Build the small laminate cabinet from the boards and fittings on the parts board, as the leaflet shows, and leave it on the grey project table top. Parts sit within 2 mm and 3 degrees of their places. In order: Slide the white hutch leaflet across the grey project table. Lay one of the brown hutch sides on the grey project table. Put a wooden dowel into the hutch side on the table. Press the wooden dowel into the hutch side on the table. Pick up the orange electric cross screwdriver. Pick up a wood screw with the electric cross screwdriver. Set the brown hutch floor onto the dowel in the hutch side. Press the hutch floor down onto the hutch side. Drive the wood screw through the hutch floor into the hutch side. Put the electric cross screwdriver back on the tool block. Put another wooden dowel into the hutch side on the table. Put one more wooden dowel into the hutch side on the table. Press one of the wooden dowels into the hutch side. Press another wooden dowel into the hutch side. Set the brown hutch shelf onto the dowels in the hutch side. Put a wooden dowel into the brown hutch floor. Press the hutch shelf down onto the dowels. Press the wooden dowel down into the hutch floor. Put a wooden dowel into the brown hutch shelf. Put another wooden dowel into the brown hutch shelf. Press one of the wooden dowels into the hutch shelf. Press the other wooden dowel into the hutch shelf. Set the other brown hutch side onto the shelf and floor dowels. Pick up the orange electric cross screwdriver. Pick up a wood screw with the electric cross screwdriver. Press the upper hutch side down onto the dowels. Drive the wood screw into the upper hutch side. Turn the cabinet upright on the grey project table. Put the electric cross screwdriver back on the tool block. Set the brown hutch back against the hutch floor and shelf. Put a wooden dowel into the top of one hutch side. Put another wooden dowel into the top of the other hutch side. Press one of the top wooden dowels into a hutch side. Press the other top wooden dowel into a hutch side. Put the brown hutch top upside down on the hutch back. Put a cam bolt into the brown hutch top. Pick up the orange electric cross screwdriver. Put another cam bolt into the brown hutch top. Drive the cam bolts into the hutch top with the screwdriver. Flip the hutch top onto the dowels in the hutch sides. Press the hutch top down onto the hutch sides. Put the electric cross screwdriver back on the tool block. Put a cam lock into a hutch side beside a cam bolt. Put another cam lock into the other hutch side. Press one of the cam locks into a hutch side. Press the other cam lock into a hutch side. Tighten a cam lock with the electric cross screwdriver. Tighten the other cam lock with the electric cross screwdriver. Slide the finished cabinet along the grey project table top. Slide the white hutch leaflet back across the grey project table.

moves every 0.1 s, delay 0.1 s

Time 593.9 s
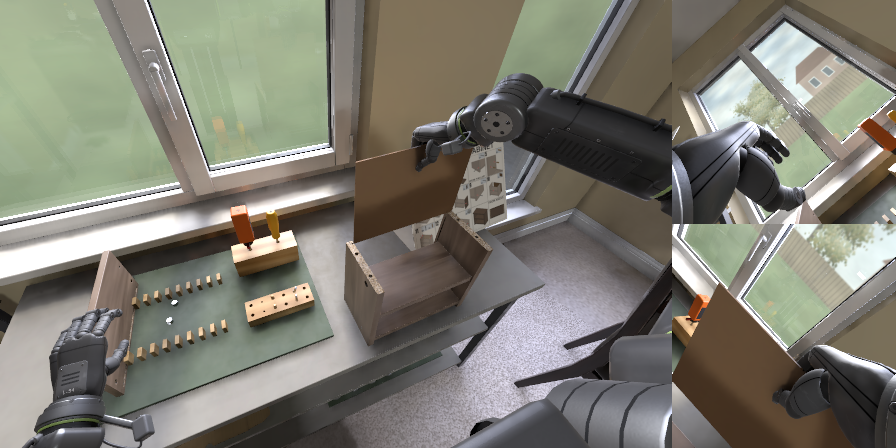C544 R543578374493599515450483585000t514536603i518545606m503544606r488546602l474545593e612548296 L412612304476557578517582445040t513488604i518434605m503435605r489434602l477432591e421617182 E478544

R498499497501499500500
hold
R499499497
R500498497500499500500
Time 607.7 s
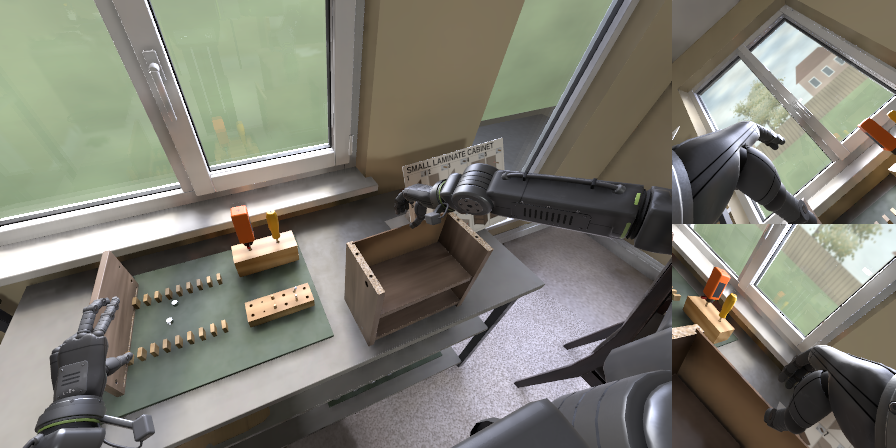C544 R543613374490598514449483584035t512515604i518563605m503563605r490564602l477566591e611554297 L412612304476557578517582445081t513510603i520412605m505410605r492466556l482467551e421617182 E478544

Rt500478499i502519499m502521500r501473473l504473486
Rt500480498i502517497m502521499r502477462l505470468
Ri501510498r501490469l503483465
Rr501498482l501495476
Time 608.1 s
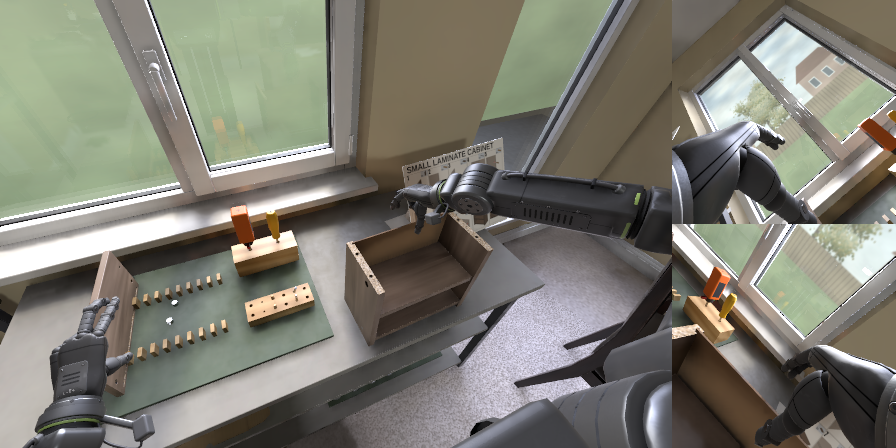C544 R543613374490598514449483584077t512494604i520585605m505583606r491536574l481537575e611554297 L412612304476557578517582445081t513510603i520412605m505410605r492466556l482467551e421617182 E478544

Rm500502500l500500490
Rr500500498l500500496
Rr500500499 L505499505499501496500t500491501i500506501m500506500
L513498515497503490500t500485501i500511501m500511500
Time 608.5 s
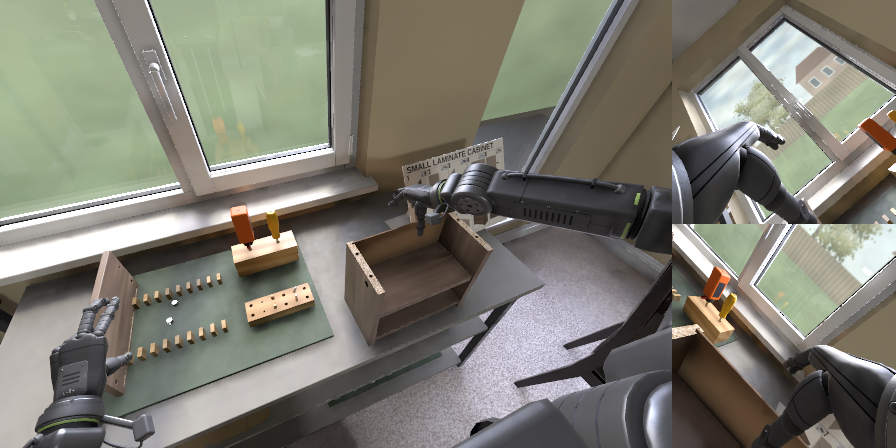C544 R543613374490598514449483584081t512489603i520589604m505589605r492534556l482533551e611554297 L412612304476557578517582445081t513510603i520412605m505410605r492466556l482467551e421617182 E478544

L522500525494506484500t500486501i500510500m500512500
L528504531492508481500t500488500i500506499m500512500
L533510533490509480500t500488500i500507499m500512500
L536514533489510481500t500487500i500510500m500512500
